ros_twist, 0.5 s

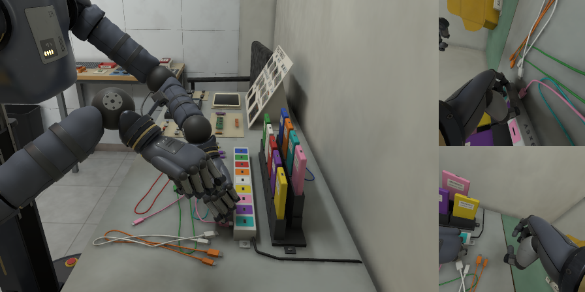R 489 -271 913, 30 0 -96, 87 -42 27, 12, tips 17 28 107, 18 66 108, 7 44 74, -10 41 66, -22 40 59. L 539 -135 768, 53 -3 -85, 6 100 0, 10, tips 18 -29 106, 18 -65 108, 7 -43 75, -10 -40 66, -21 -40 60. Base. Camera 536 -781 1265, -3 90 -44, 100 4 1

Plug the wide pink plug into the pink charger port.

right_twist: {linear: {x: 0.000, y: 0.000, z: 0.000}, angular: {x: 0.00, y: 0.00, z: 0.00}}
right_gripper: {position: 0.012}
right_thumb: {thumb_x: 0.000, thumb_y: 0.000, thumb_z: 0.000}
right_index: {index_x: 0.000, index_y: 0.000, index_z: 0.000}
right_middle: {middle_x: 0.000, middle_y: 0.000, middle_z: 0.000}
right_ring: {ring_x: 0.000, ring_y: 0.000, ring_z: 0.000}
right_little: {little_x: 0.000, little_y: 0.000, little_z: 0.000}
left_twist: {linear: {x: 0.001, y: -0.001, z: -0.051}, angular: {x: 0.00, y: 0.00, z: 0.00}}
left_gripper: {position: 0.010}
left_thumb: {thumb_x: 0.000, thumb_y: 0.000, thumb_z: 0.000}
left_index: {index_x: 0.000, index_y: 0.000, index_z: 0.000}
left_middle: {middle_x: 0.000, middle_y: 0.000, middle_z: 0.000}
left_ring: {ring_x: 0.000, ring_y: 0.000, ring_z: 0.000}
left_little: {little_x: 0.000, little_y: 0.000, little_z: 0.000}
cmd_vel: {linear: {x: 0.000, y: 0.000}, angular: {z: 0.000}}
